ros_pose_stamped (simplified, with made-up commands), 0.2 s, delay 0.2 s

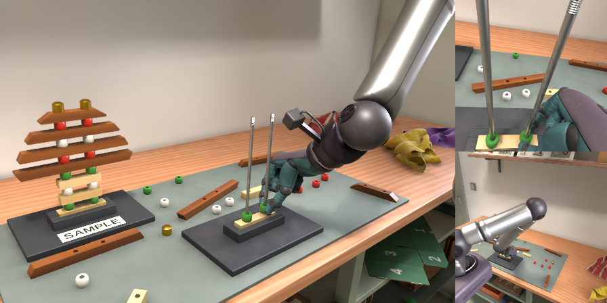R 467 56 63, 17 39 -91, 92 -39 0, 6, tips 15 32 124, 16 59 125, 7 45 63, -11 43 56, -22 41 51. Base. Camera 29 537 394, 71 -62 -33, -64 -77 4
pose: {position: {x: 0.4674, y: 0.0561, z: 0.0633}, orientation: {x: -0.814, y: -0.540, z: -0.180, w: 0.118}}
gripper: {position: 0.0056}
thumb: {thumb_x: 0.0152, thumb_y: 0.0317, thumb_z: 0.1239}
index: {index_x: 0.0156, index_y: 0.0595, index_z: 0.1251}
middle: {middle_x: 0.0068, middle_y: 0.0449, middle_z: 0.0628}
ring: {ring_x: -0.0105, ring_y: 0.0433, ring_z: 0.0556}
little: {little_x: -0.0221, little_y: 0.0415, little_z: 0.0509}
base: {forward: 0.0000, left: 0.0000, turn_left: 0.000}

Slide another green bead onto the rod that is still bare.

pose: {position: {x: 0.4675, y: 0.0555, z: 0.0622}, orientation: {x: -0.814, y: -0.539, z: -0.180, w: 0.118}}
gripper: {position: 0.0057}
thumb: {thumb_x: 0.0152, thumb_y: 0.0301, thumb_z: 0.1239}
index: {index_x: 0.0157, index_y: 0.0600, index_z: 0.1251}
middle: {middle_x: 0.0068, middle_y: 0.0444, middle_z: 0.0635}
ring: {ring_x: -0.0103, ring_y: 0.0428, ring_z: 0.0558}
little: {little_x: -0.0215, little_y: 0.0410, little_z: 0.0513}
base: {forward: 0.0000, left: 0.0001, turn_left: 0.000}
